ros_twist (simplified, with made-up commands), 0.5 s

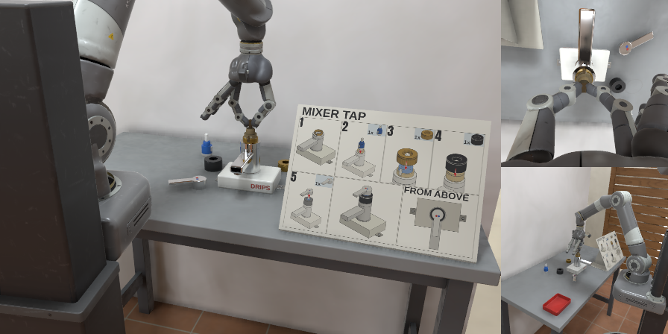R 558 -230 191, 0 0 -100, 12 99 0, 2, tips 0 -15 175, 30 119 162, 0 10 177, -30 119 162. Camera -601 -402 528, 92 13 -38, 15 -99 1

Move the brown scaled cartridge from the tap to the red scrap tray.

twist: {linear: {x: -0.010, y: 0.051, z: 0.097}, angular: {x: 0.01, y: 0.00, z: 0.07}}
gripper: {position: 0.000}
thumb: {thumb_x: 0.000, thumb_y: 0.000, thumb_z: 0.000}
index: {index_x: 0.000, index_y: -0.025, index_z: 0.016}
middle: {middle_x: 0.000, middle_y: 0.000, middle_z: 0.000}
ring: {ring_x: 0.000, ring_y: -0.025, ring_z: 0.016}
